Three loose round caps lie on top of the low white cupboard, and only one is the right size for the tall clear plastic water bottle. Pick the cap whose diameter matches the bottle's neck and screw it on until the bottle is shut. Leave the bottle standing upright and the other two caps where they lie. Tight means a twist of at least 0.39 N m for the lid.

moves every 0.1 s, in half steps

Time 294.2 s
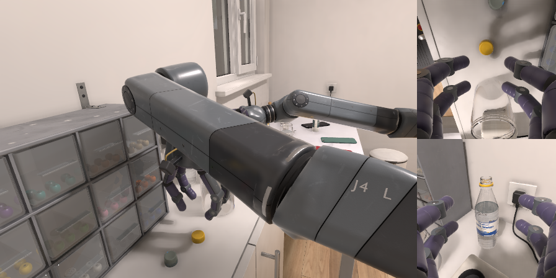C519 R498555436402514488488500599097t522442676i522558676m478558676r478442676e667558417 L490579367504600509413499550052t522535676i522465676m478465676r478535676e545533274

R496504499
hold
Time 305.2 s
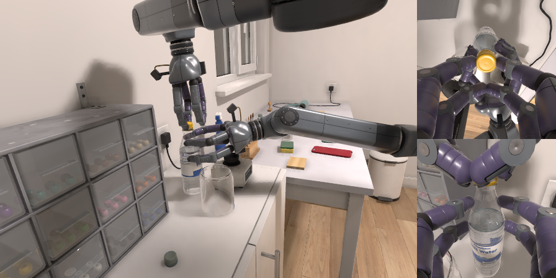C519 R483561413402514489489500599032t522474674i522525674m478535675r478464675e653562396 L487543412507600498521500598025t522521676i522477675m478493672r478508671e530483318

L493500483500600500500
L492500486500600500500
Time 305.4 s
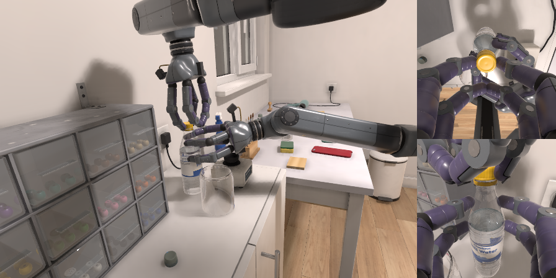C519 R483561413402514489489500599032t522474674i522525674m478535675r478464675e653562396 L487543410507600496547500588025t522521676i522477675m478493672r478508671e529482318

L490500486500600500500
Rr500534488 L488498487500596500500
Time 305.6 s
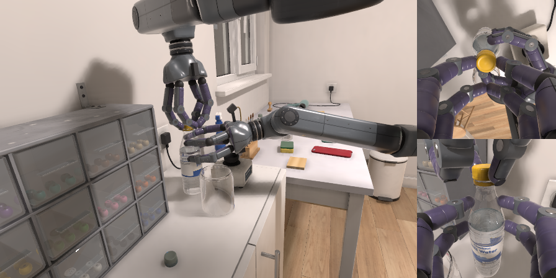C519 R483561413402514489489500599032t522474674i522525674m478535675r478464675e653562396 L485543409504600494582500557025t522521676i522477675m478493672r478508671e529481318

Ri500477492 L489500491500584500500
L490500494498568501500
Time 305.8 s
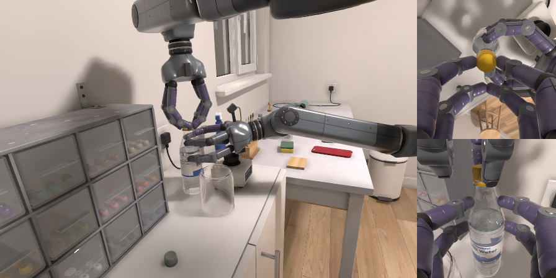C519 R483561413402514489489500599032t522474674i522525674m478535675r478464675e653562395 L484543407502600493596500528025t523521676i522477675m478493672r478508671e529481317

L493500498498540501500
L498498501500514500500
